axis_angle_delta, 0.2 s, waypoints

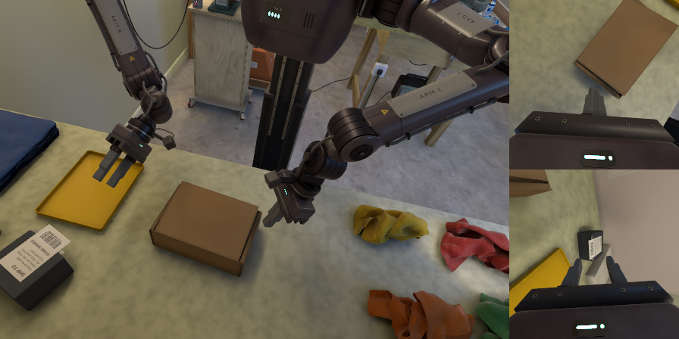R 564 -270 164, 88 -15 -45, 45 -4 89, 46. L 504 116 148, 22 -32 -92, -81 -58 0, 0. Base. Camera 897 148 741, -66 -15 -74, -34 93 12

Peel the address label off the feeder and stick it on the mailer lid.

right position: 7.2 -4.5 -0.3; rotation: -0.07 -0.99 -0.14 18.6
left position: 0.0 0.3 0.9; rotation: 0.08 0.04 1.00 6.0
base: 0.0 0.1 0.0
